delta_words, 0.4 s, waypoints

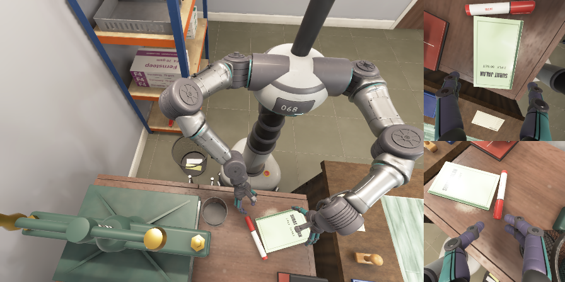R 105 645 100, 31 79 -53, -82 -6 -57, 26, tips 0 -19 96, 8 18 97, -8 18 96. L 254 626 45, -11 99 -4, -24 1 97, 83, tips 0 50 96, 8 -49 97, -8 -49 97. Camera 700, -1 89 46, 100 1 0

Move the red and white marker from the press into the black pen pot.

R down 31 near 9 tipnear 2 cw 12 tipright 5t500500500i500500500m500500500 L right 0
